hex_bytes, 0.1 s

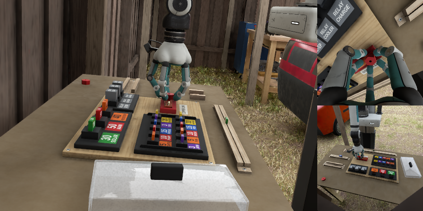R 51 247 1044, 0 100 0, 99 0 -12, 37, tips 0 -26 147, 26 -8 146, 16 22 147, -16 22 147, -25 -8 147. Base. Camera 1153, 2 26 96, 100 -8 0

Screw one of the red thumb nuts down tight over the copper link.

800800800800800800D2A800800800800800800800800800800800800800800800800800800
